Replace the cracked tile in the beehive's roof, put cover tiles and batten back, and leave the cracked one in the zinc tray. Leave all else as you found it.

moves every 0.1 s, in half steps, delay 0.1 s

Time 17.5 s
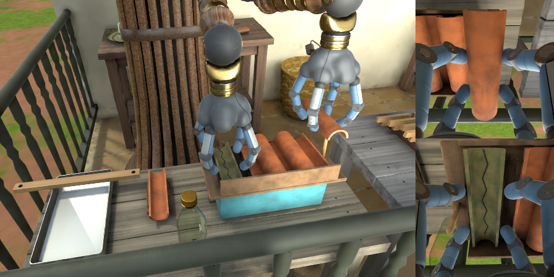C537 R509627399503600492580493440084t500448679i552500679m500552679r449500679e486512497 L570608413502600491560506580068t500544679i544500678m501456678r457501678e533548518

hold
Rt500503500i497500500m500497500r502500500
Rt500509500i492500500m500492500r508500500
Rt500512500i488500500m500488500r511500500
Rt500502500i498500500m500498500r501500500
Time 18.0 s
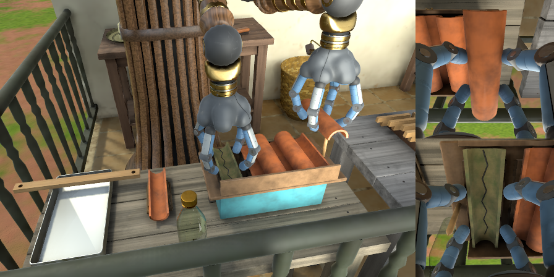C537 R508627399503600492580493441077t500452679i549500679m500549679r451500679e486512498 L570608414502600491559506580068t500544679i544500678m501456678r457501678e533548518

Rt500504498i494500498m500494498r505500498
Rt500508497i490499497m499489497r509500497
Rm499490498r509500498
Ri492499498m499491498r508501499 Lt501486495m492517494
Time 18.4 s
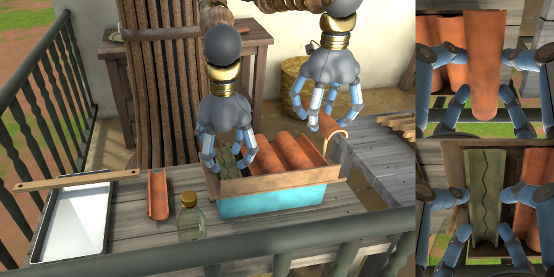C537 R508627399503600492580493441065t500458678i542501678m501542678r458499677e486512498 L570608414502600491560506580068t500544679i544500678m501456678r457501678e533548518

R498498502t500506499i492499498m499491497r508502498
R497488504t500506498i491498497m499490496r509502497
R497474504500500502500t500507497i490498496m498489496r510502496
R499446506t500508497i489498496m498488496r511502496e522480514
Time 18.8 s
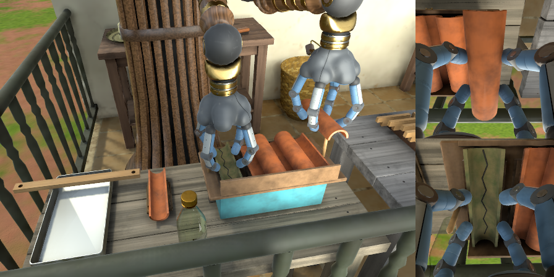C537 R508625399503600492580493441060t500460678i540502678m502540678r459498678e487511499 L570608413502600491559506580068t500544679i544500678m501456678r457501678e533548518

R495424507501500504500t500508497i487498495m497488495r512502495e529472520
R486416508501500504500t500509497i487497495m497487495r513503495e527472519
R471420505501500506500i486496495m497486495r514503495e522478514
R442444495503500507500t500510496i486496494m497486494r515504494e508490501
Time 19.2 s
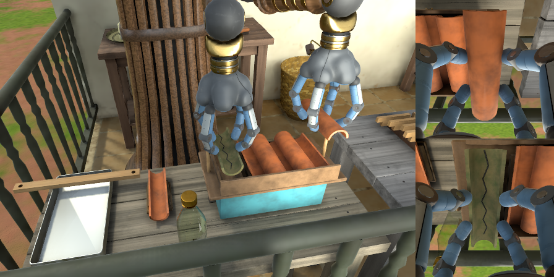C537 R507612400501600492580495441058t500461678i539504678m503539677r460496678e491507504 L570608414501600491559506580068t500544679i544500678m501456678r457501678e533548518

R415470486503502507500t500511496i485495494m496485494r516504494e494504487
R396494480503502507500e484516479
R392510480501500506500e477522473
R392522480501500506500e472526466
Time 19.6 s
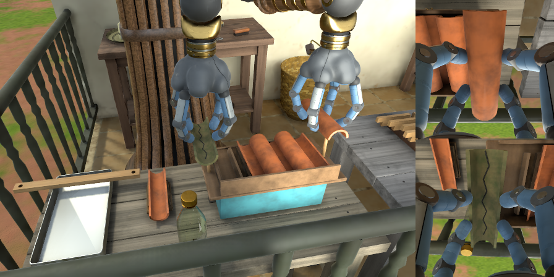C537 R491604398496600493580499440056t500462678i538506678m504537677r462495677e491508504 L570608414502600491560506580068t500544679i544500678m501456678r457501678e533548518

R394530480501500506500e466526463
R396536478501500506500e463528458
R399540477501500504500e460528456 L498498502
R401542477501502504500e458528455
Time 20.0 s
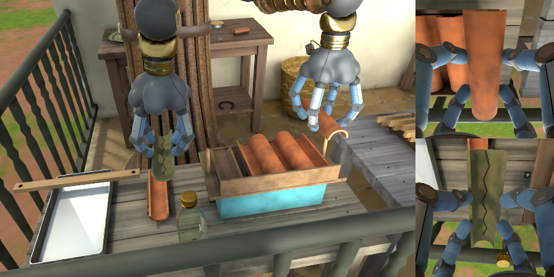C537 R468611393492599495580503440056t500462678i538506678m504537677r462494677e484513497 L570608414502600491560506580068t500544679i544500678m501456678r457501678e533548518

R398542479501502506500t500509496i486494494m495487495r513506495e455528457 Lt501486495m491517494
R401542477501500506500e453526457
R400542479499500506500e450524454
R398542479499500506500e448520453
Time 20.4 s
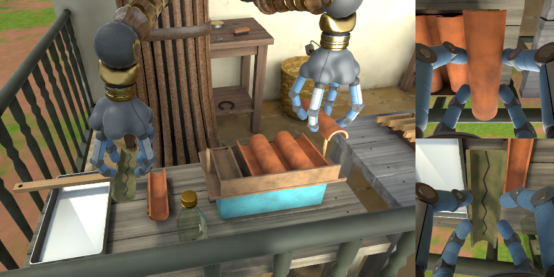C537 R444622386487599496580508440056t500462678i538506677m504537677r462494677e472521486 L570608413502600491560506580068t500544679i544500678m501456678r457501678e533548518

R400542479499500504500e444520451
R401544477501500504500t500510496i485494494m496486494r514506494e442518450
R406548478501500506500e440516450
R426558484e441514456
